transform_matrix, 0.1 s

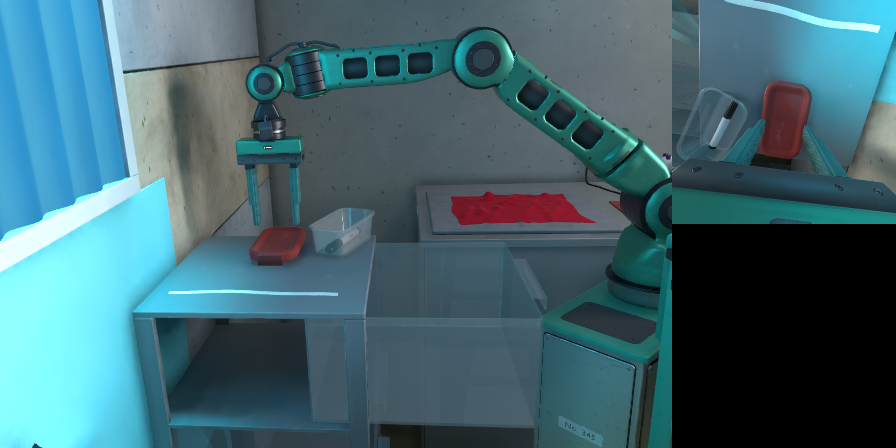R 780 493 287, 0 0 -100, 70 71 0, 70. Camera -193 1096 626, 75 -59 -30, -63 -78 -5
matrix: -0.714 0.700 -0.004 0.780 0.700 0.714 -0.001 0.493 0.002 -0.004 -1.000 0.287; gripper: 0.070

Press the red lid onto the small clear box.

matrix: -0.714 0.700 0.003 0.781 0.700 0.714 0.003 0.492 0.000 0.004 -1.000 0.277; gripper: 0.108
